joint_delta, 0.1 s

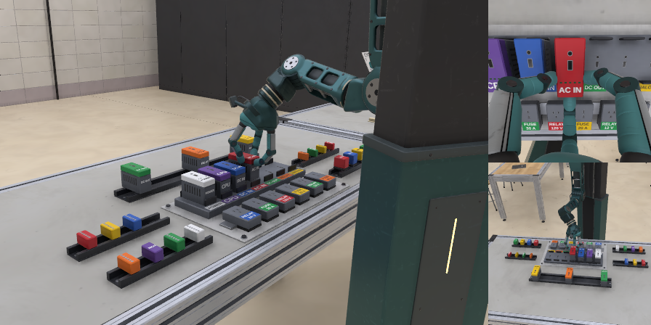R joints -17 -13 112 42 -76 101, 336 161 893, 19 11 -98, 1 -99 -11, 31, tips 0 -25 151, 23 13 151, -16 9 148. Torso joints 811. Base. Camera -704 554 1245, 89 -32 -31, -33 -94 2

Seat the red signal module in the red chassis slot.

R491508474492511500485t500535477i458473463m534481473 B500500500
